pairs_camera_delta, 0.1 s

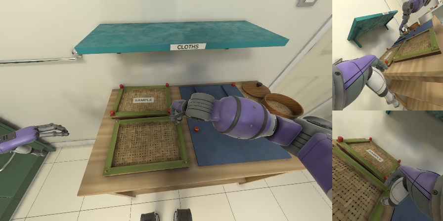R 46 37 534, -7 63 77, -25 -76 60, 33, tips 15 23 124, 24 70 125, 7 71 126, -10 40 66. L -453 133 448, 24 42 88, -65 74 -17, 92, tips 15 7 125, 21 -100 126, 4 -100 125, -12 -101 122. Base. Head -5 50. Camera 515, 0 -64 -77

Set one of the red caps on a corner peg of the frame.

R: position x=+62 y=+9 z=-8 rotation rx=-0.5 ry=+0.0 rz=-3.9 grip=-1 thumb thumb_x=+0 thumb_y=+0 thumb_z=+0 index index_x=+0 index_y=+1 index_z=+0 middle middle_x=+0 middle_y=+0 middle_z=+0 ring ring_x=+0 ring_y=+0 ring_z=+0 | L: position x=+0 y=+0 z=+0 rotation rx=+0.0 ry=-0.1 rz=+0.0 grip=+1 thumb thumb_x=+0 thumb_y=+0 thumb_z=+0 index index_x=+0 index_y=+0 index_z=+0 middle middle_x=+0 middle_y=-1 middle_z=+0 ring ring_x=+0 ring_y=+0 ring_z=+0 | base forward=+0 left=+0 turn_left=+0.0 | head pan=+0.1 tilt=+0.0
